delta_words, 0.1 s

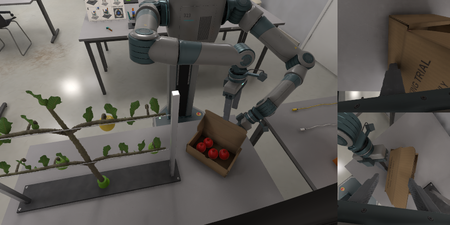R 280 587 529, 9 99 -13, -61 -4 -79, 81. L 307 813 551, -60 80 -8, -40 -39 -83, 0. Camera 887, 1 75 66, 100 -1 0

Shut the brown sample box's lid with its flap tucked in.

R left 12 down 27 near 16 tipaway 4 tipright 3 close 1 L left 1 near 1 tipaway 0
